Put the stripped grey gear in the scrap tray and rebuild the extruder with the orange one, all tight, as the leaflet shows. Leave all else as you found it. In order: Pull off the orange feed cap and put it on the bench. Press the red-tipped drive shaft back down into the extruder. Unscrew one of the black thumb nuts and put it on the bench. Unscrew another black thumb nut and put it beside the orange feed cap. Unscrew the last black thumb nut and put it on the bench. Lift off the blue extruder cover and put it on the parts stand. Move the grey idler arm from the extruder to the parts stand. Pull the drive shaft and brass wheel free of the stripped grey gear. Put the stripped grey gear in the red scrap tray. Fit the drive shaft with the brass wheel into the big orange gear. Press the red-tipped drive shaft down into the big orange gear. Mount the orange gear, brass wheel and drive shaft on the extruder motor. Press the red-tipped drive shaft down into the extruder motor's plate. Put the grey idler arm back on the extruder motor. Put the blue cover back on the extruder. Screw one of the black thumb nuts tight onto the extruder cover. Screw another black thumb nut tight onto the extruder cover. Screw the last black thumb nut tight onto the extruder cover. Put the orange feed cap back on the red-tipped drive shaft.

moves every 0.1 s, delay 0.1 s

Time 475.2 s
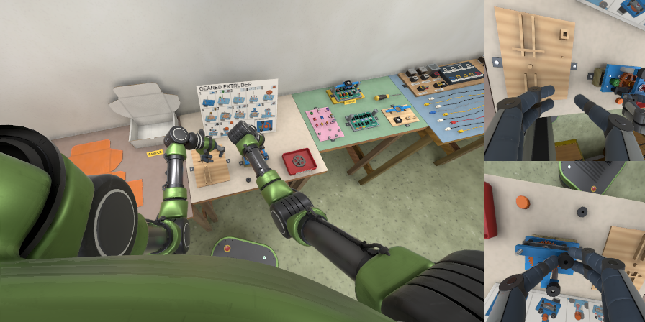C564 R511714357497600500404497473014t500484643i512514645m488516645e532641275 L468708353523597506595476522029t500524645i512477646m488477646e446657260 E513563

R501498498499571499500
R501499498499571500500t500518492m500485494
R501499498499571500500
R501499497499571500500
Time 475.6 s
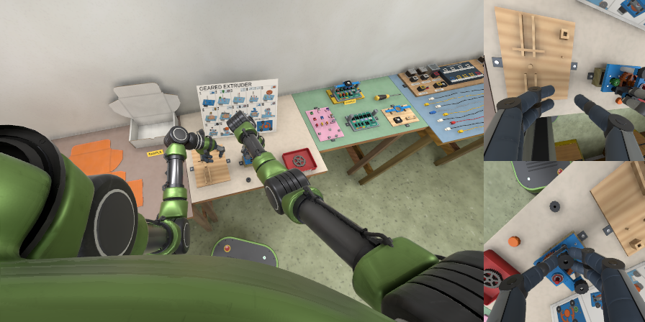C564 R511713357497600503414496551014t500484644i512514645m488516645e529629289 L468708353524597506595476522029t500524645i512477646m488477646e446657260 E513563

R501499497499571500500
R501499497499571501500
R501499498499571501500
R501499498499571501500
